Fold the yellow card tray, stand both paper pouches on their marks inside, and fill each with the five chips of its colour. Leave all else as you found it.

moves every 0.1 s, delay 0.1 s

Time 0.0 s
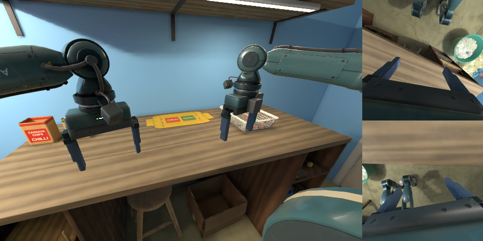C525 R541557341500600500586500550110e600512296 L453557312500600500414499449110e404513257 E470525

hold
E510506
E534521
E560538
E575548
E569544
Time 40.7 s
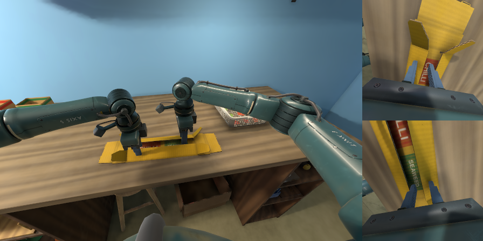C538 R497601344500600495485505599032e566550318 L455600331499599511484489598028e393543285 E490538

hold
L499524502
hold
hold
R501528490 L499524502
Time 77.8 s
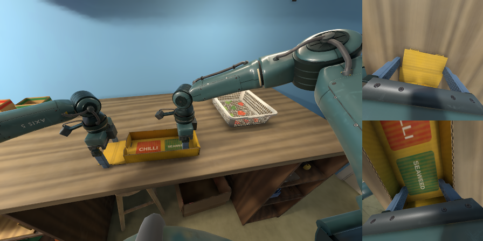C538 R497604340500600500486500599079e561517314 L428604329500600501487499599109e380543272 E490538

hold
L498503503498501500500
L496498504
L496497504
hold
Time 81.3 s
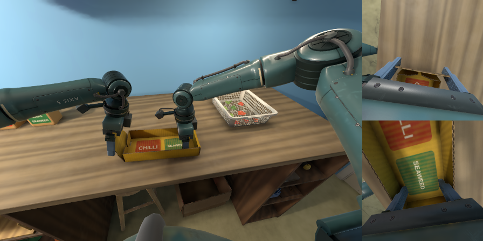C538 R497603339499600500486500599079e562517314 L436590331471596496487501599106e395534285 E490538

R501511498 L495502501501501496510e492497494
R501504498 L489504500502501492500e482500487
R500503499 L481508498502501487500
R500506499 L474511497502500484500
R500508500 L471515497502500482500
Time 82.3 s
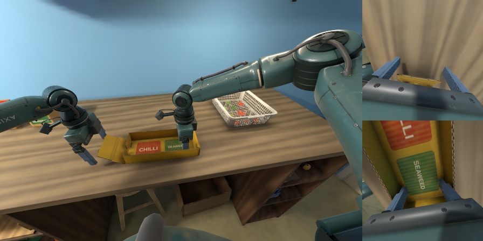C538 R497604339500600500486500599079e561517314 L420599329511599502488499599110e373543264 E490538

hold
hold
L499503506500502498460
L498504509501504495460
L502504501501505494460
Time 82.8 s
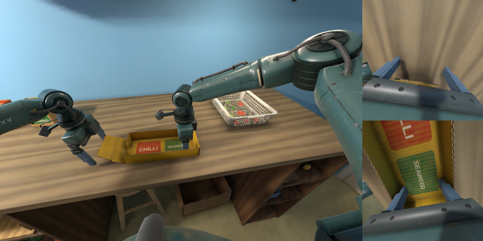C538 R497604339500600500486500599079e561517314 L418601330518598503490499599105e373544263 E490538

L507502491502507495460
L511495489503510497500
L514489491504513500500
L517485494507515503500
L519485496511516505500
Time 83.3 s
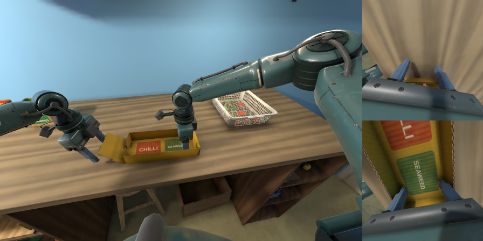C538 R497604339500600500486500599079e561517314 L423598326523597505508493599061e371545260 E490538

L520485499514517506500
L522487502515518507500
L523488505513518508500
L523491507511517507500
L523495508509514503500
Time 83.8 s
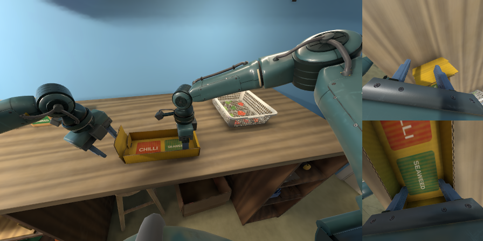C538 R497604339500600500486500599079e561517314 L435590326515596523541473587060e372541261 E490538

L522499507508509498500e504500507
L522503506504504498500e506499509
L521506504498501500500
L517509503493502503500
L511511503489503506500
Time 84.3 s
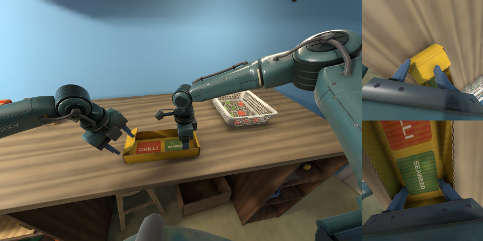C538 R497604339500600500486500599079e561517314 L446590328516595527551468580060e376541268 E490538

L507511502485503509500
L506513502482503511500
R500516500 L505515501480501512500
L504515502480500512500
L504516502480501513500
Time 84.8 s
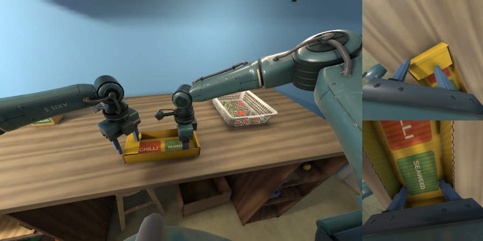C538 R498604339500600500486500599079e561517315 L448593329499600501558500581061e390538282 E490538

L504517503481503513500
L503517504483502512500e538502519
L501516504486499509500e535497516
Re497503501 L500514503491491505506e522494508
L499513503496484502500e509494503
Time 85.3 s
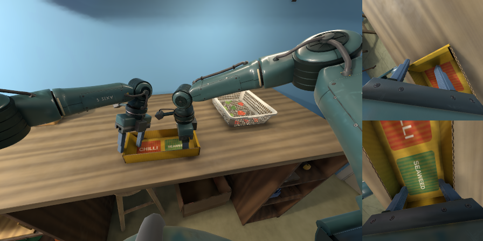C538 R497604340500600500486500599079e561517315 L448596329473589464554545571064e411536294 E490538

L499512501500480500500e500492500
L500511500501481500500
L500511500500484501500
L500510500497488503500
L499509501491494506500
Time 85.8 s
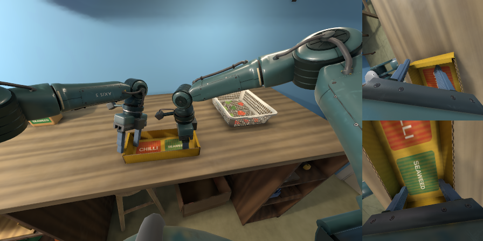C538 R498604339500600500486500599079e561516315 L446596328480588458540547579063e413532294 E490538

L498507503485496509500e534509510
L498506503484495509500e537510509
L497503503489495507500e530507506
L496501501490495506510e531499504
L497500501494487504500e518497502
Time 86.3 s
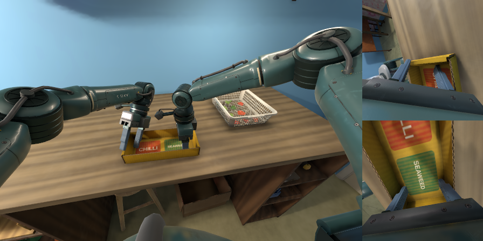C538 R497604339500600500486500599079e561516314 L447596329475575439530566568060e427536298 E490538

L498501501501477502496
L497503502502479501500
L496503502500489501500
hold
hold
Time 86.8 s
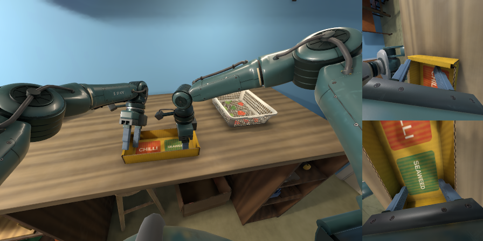C538 R497604339500600500486500599079e561516314 L448595328490575434513567573060e428534298 E490538

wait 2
L494507500505497501500
L494510499511496500500
L493510499509496500500
L494513498504498501500
L494517498502499501500
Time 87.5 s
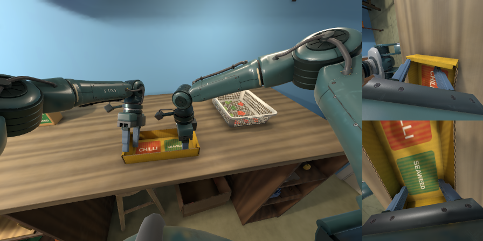C538 R497604339500600500486500599079e560516314 L448596328493581442512558580060e421529296 E490538

L494519497502499501500
L494520497
hold
hold
L494519497
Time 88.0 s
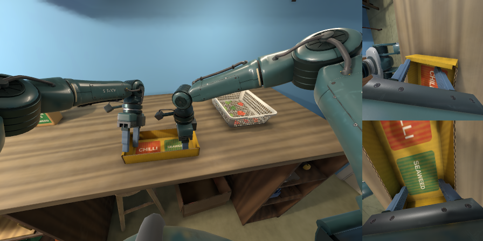C538 R497604339500600500486500599079e560516314 L448596329493582443511557581061e421529296 E490538

R501512500 L495514498500499501500
R501508500 L495509498497499501500
L495508499498499502500
L495508499
hold
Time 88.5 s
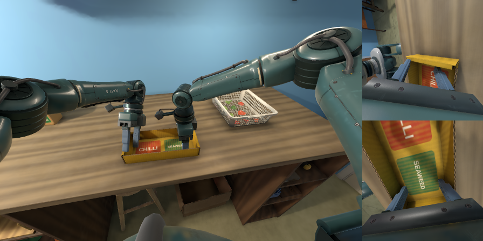C538 R497604339500600500486500599079e561516314 L449596328492579440512561578061e423531296 E490538

hold
R501512500 L495504501494502503500
R501515500 L495501503487509504500e538519507
R501516500 L492501504489526504500e543509505
L490501505497538503500e527491502
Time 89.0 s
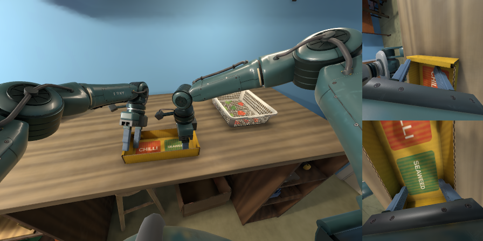C538 R497604339500600500486500599079e561516314 L448596328486574434516568572059e431534298 E490538

L492505503506525499500e497477498
L497508500513503494500
L499508498516492491500
L501510497516489491500e457483489
L503512495511489493500e466495492
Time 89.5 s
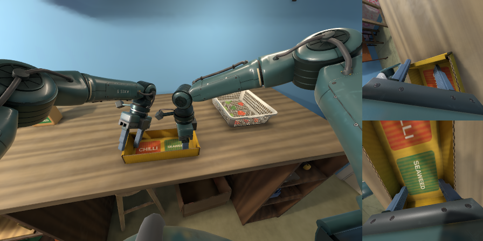C538 R497604339500600500486500599079e561516314 L446596329471582451540557572060e428523296 E490538

R501516500 L504513494505490496500
L504514495501493498500
hold
L503514496499498499500
L502513496498498500500
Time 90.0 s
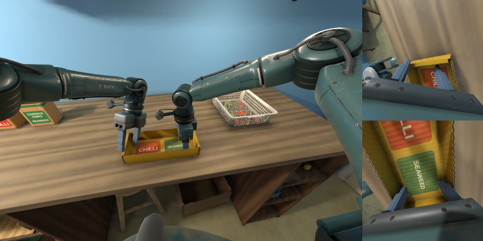C538 R497604339500600500485500599079e561516314 L446595329481588456534548581061e420521294 E490538

L500511498493500503500
L499508499487502505500
L499505501485498507500
L499501503486491507500
L500500501493481504500
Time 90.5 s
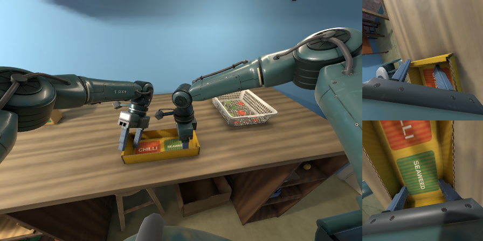C538 R497604339500600500485500599079e561516314 L447596329474577442533563570060e429529297 E490538

L500502500500475501500
L499502501501481500500
L497503501500491501500
hold
hold
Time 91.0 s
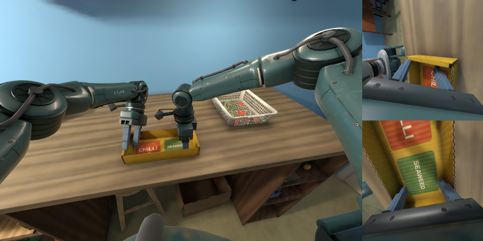C538 R497604339500600500485500599079e561516314 L448595328490574434513567573059e429533298 E490538

L494503501500498501500
L493503500502498501500
L493506500506497501500
L493509499509497501500
L493511499507497501500
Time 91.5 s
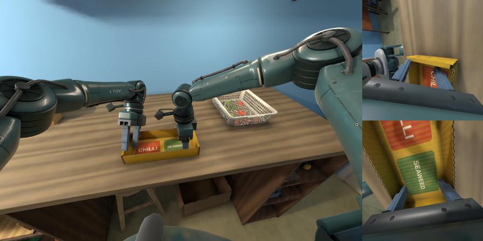C538 R497604339500600500485500599079e561516314 L448596328492578438513563577059e425530297 E490538

L494514499503497501500
L494517498502498502500
L494520498
L494521498502498501500
L494521497502498501500
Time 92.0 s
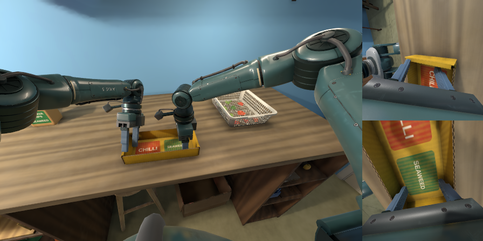C538 R497604339499600500485500599079e560516315 L448596329493582443512557581062e421527296 E490538

hold
hold
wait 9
L494520498
R501512500 L495515498500499502500
R501508500 L495510499497499502500
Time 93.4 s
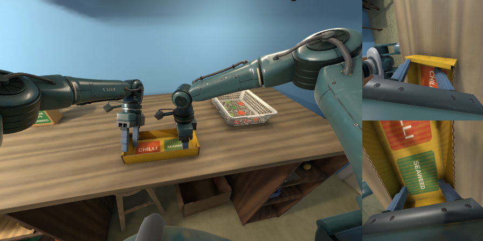C538 R497604339499600500485500599079e560516314 L448596329493582443512557581062e421528296 E490538

L496508499
R501507500 L495508500501498502500
L495508500
hold
R501508500 L495507500500498502500
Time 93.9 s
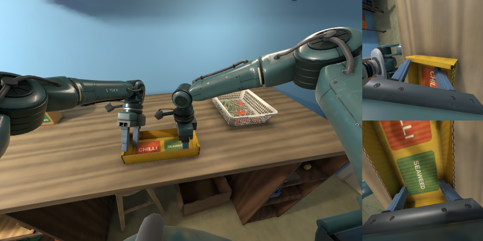C538 R497603339500600500485500599079e561516314 L448596328492579440513561578061e423529296 E490538

R501512500 L496504502494502503500
R501515500 L496501504488509505500e535521506
R502516500 L494500505490525505500e540513505
R500501502500500500500 L500502501500499500500e498500500
L503502499
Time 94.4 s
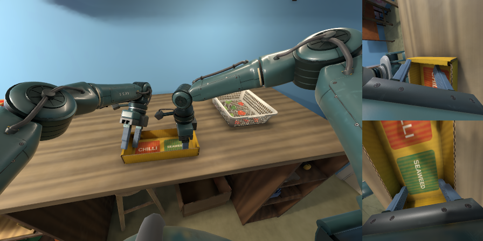C538 R497604339500600500485500599079e561516314 L447595329477572434524570568059e434534298 E490538

hold
hold
R500501500
hold
R500502500
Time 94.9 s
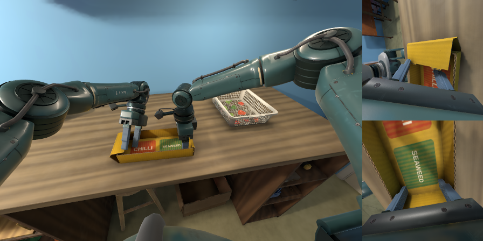C538 R497603339500600500485500599079e561516313 L448595328486574434516567572060e430533297 E490538

R501504500
R501507499 L499501500499506500500
R501509499 L495502502497525502500
R501512499 L494503503498535502500
R501514499 L497505501506520497500
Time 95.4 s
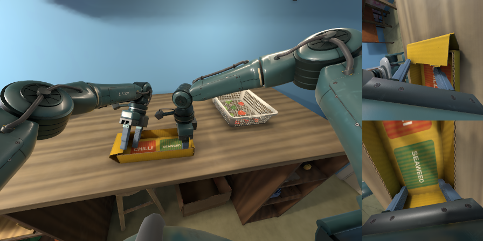C538 R497604339500600500485500599079e561516314 L447595328481573435521568570060e434533298 E490538

R501516499 L499508499513501492500
L501508497516492490500
L503510496515489492500
L504511495509489494500
L504513495504491496500
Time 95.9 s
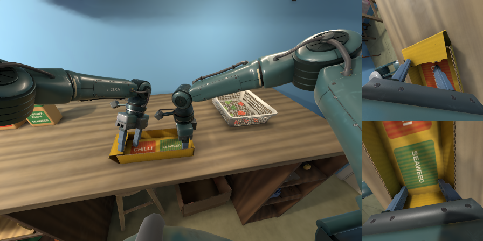C538 R497604339499600500485500599079e561517314 L446596329475585454539553576060e422522294 E490538

L504513495
L504513495500497498500
L503513495498498499500
L501511496496499500500
L500509498491501502500
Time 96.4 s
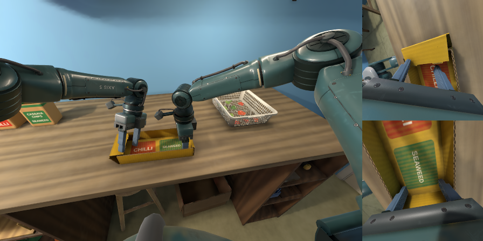C538 R497604339500600500484500599079e561517314 L446596329480587456533549581060e420521294 E490538

L499506500486502504500
L499503502485498505500
L501499503487491504500
L503499501494481502500
L504500500501477500500
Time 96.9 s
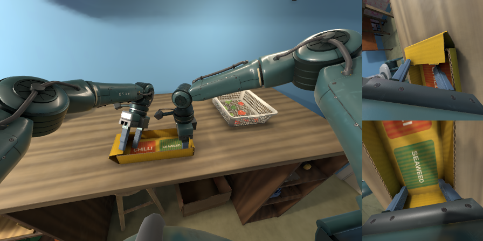C538 R497604339500600500484500599079e561517314 L446596328475575439529566569059e432533298 E490538

L501501500502484499500
hold
L501501502500499500500
L500501502
hold
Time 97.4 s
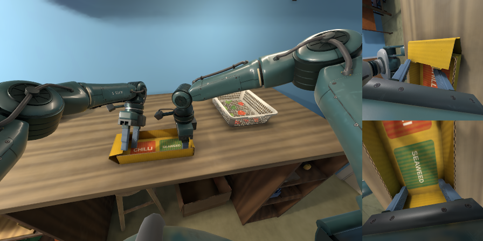C538 R497604339500600500484500599079e561517314 L447595328490574434511567573060e428533297 E490538

L496502501501500500500
L492503501502499500500
L492505501505498499500
L496508500509498499500
L498510499508499499500
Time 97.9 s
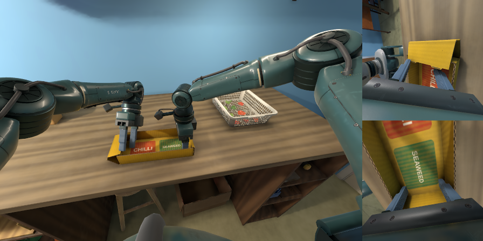C538 R497604339500600500484500599079e561517314 L445596328492577437510564576060e424531297 E490538

R502516500 L499514499505499499500
L499518498503500500500e495498498
L499521497503500500500
L498521497
hold
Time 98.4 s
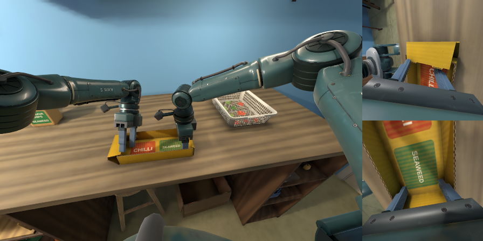C538 R497604339499600500484500599079e561517315 L445596329493582443509558581061e421527296 E490538

L498521497
hold
hold
hold
hold
hold
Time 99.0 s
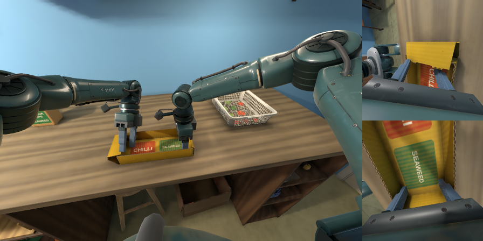C538 R497604339499600500484500599079e561517315 L445596329493581442509559581061e421528296 E490538

hold
hold
hold
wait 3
R502513500 L499516497502501499500
R502508500 L499510498499501500500
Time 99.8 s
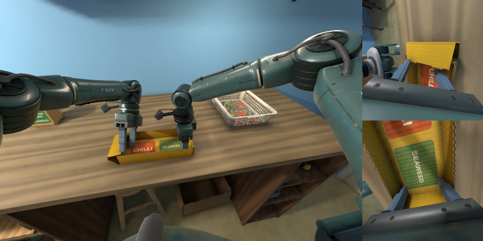C538 R497604339499600500484500599079e561517315 L445596329493581442509559580061e421528296 E490538

R502507500 L500509499499501500500
hold
L500508499
hold
hold
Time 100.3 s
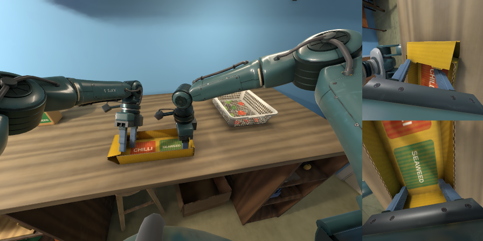C538 R497604339499600500484500599079e561517314 L446596328492579439509561579060e423529296 E490538

hold
L500501500501500500500
L500493501500500500500
L501480502
L501471502501499500500
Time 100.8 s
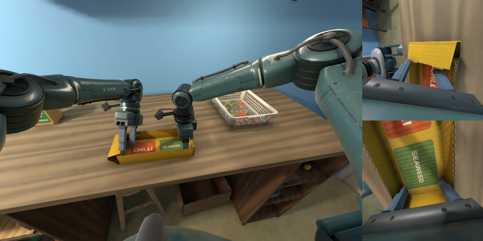C538 R497604339500600500484500599079e562517314 L446594328492579439509562578059e423528295 E490538

R502509500 L498472502505498500500
R501510500 L493477502510496500500
R502512500 L486487502517494500500
R502513500 L481496502523491500500
R502515500 L478500503526490499500e450479467
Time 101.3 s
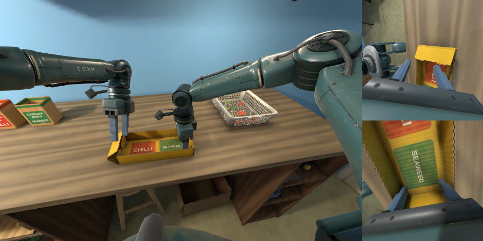C538 R497604339499600500484500599079e561517314 L443582329495587452504548587059e414515290 E490538

R502516500 L477501503526490499500e452486465
L476503503523491500500e456495466
L476507502519493500500e463501470
L476515501513496500500e472507478
L479523500506498500500e479516488
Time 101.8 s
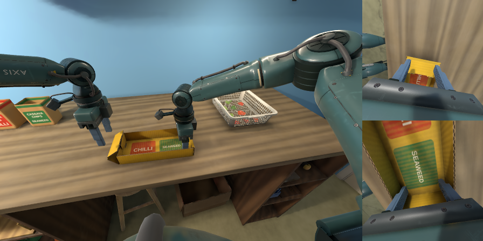C538 R497604339499600500484500599079e561517314 L430583329500600495488505599059e390508272 E490538

L486532501e486523499
L495536501
L505526502
L512512503500500500500
L516500504
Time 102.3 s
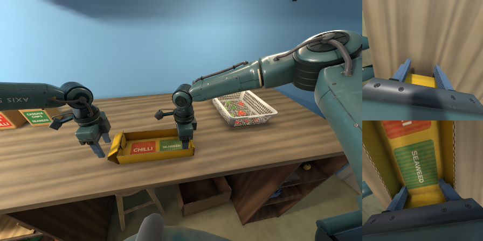C538 R497604339500600500484500599079e561517314 L425598329500600500487500599059e384517271 E490538

L517495504
L517493504
L516495503
L511498503
L507499502501500500500
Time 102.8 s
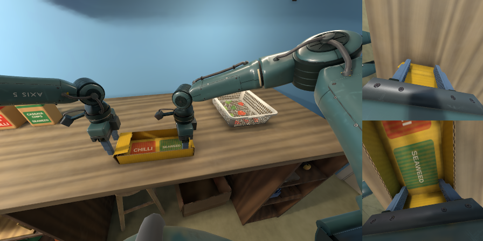C538 R497604339500600500484500599079e561517314 L434595330500600501486499599060e389515275 E490538

L504498500507500501500
L502496498514501502500
L501495497517503501500
L503495498515508501500
L506497498509516500500
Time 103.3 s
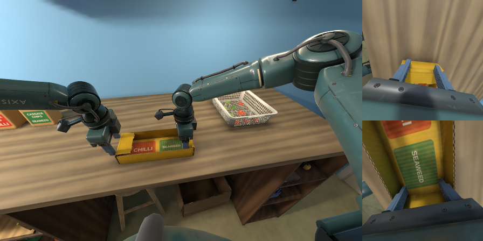C538 R497604339500600500484500599079e561517314 L435592329498598521490479597059e386512271 E490538

L508500496504524500500
L509501496500529500500e493504494
L509502497498531500500e495505497
L508502499497530501500e497507501
L506503501496527502500e502507506
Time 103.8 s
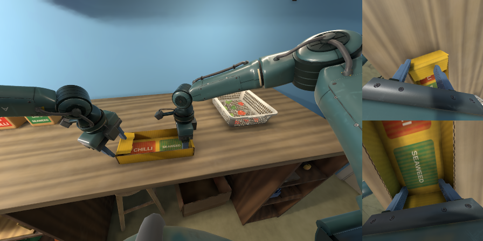C538 R497604339500600500484500599079e561517314 L439592327508597525531474591059e382513267 E490538

L504506503490517506500
L503509503483507510500
L502510502481502512500
L501510502481501513500
L500510502481502514500
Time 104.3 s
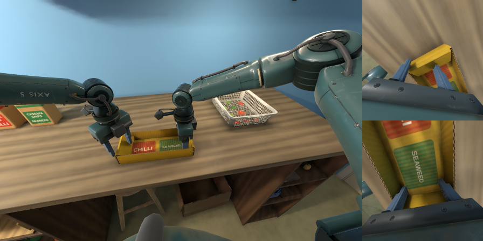C538 R497604339500600500484500599079e561517314 L441594327498600497557503582060e391514277 E490538

L500510503480503515500
L498510503482502514500
L498509503485500511500
L498507502490492507500
L497505501494485504500
